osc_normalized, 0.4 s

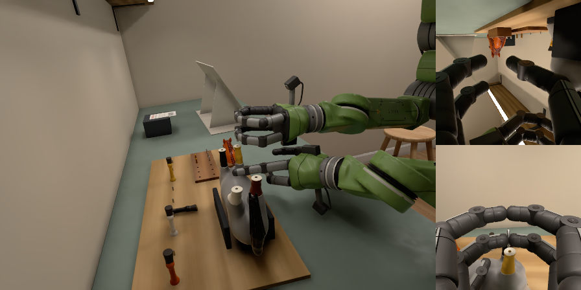R 567 -202 190, 99 -15 6, -15 -99 0, 0, tips 19 -8 130, 18 5 130, -18 7 131, -18 -8 131. L 488 -214 80, 32 -92 -21, 95 32 6, 21, tips 18 4 145, 18 -33 147, -18 -33 146, -18 109 122. Base. Camera 733 260 359, -24 -89 -38, -94 31 -12

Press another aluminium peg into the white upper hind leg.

[-0.006, -0.016, -0.017, 0.000, 0.000, 0.000, 1.00, 0.000, 0.000, 0.000, 0.000, 0.000, 0.000, 0.000, 0.000, 0.000, 0.000, 0.000, 0.000, 0.000, 0.000, 0.000, 0.000, 0.000, 0.000, 0.66, 0.000, 0.000, 0.000, 0.000, 0.000, 0.000, 0.000, 0.000, 0.000, 0.000, 0.000, 0.000, 0.000, 0.000, 0.000]
